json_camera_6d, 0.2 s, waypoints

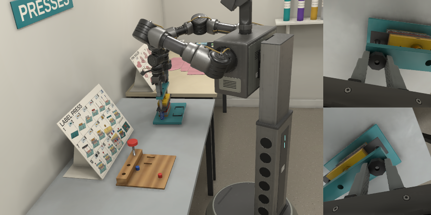R 23 -176 2194, 9 90 43, 54 -40 74, 29. L -11 -85 2019, 10 90 43, 27 -44 86, 29. Base. Camera 1759, -9 -90 -43
{"right": {"position": [0.023, -0.176, 2.194], "rotation": [-0.838, -0.164, 0.520, 0.538, -0.403, 0.740], "gripper": 0.029}, "left": {"position": [-0.011, -0.085, 2.019], "rotation": [-0.958, -0.029, 0.287, 0.270, -0.437, 0.858], "gripper": 0.029}, "base": [0.000, 0.000, 0.000]}

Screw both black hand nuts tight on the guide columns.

{"right": {"position": [0.023, -0.175, 2.195], "rotation": [-0.839, -0.163, 0.519, 0.536, -0.404, 0.741], "gripper": 0.024}, "left": {"position": [-0.012, -0.084, 2.020], "rotation": [-0.959, -0.027, 0.282, 0.265, -0.438, 0.859], "gripper": 0.024}, "base": [0.000, 0.000, 0.000]}
